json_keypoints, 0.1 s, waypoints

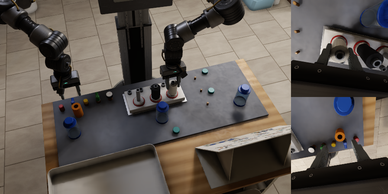R 495 -353 190, 0 0 -100, 11 -99 0, 62. L 470 112 114, 13 1 -99, 10 -99 0, 42. Base. Camera 1305 -131 1200, -59 8 -81, 16 99 -3
{"right": {"points": [494.5, -352.5, 309.7, 490.7, -312.1, 189.6, 499.3, -393.3, 189.7]}, "left": {"points": [454.0, 110.4, 233.4, 473.1, 81.5, 114.5, 466.7, 142.8, 114.5]}, "base": [0.0, 0.0, 0.000]}

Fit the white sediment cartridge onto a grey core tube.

{"right": {"points": [494.2, -351.6, 309.2, 490.2, -311.3, 189.1, 498.9, -392.4, 189.3]}, "left": {"points": [455.0, 110.4, 231.5, 472.8, 86.4, 112.4, 467.3, 137.8, 112.5]}, "base": [0.5, 0.0, 0.001]}
